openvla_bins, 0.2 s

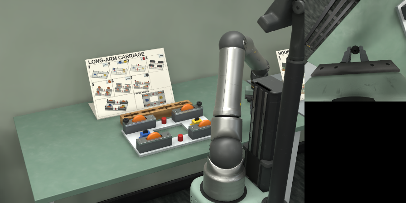R 476 48 1843, 3 89 45, -98 -7 20, 25. Base. Camera 959, -3 -89 -45

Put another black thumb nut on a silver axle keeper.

94 125 116 128 102 115 0 128 128 128
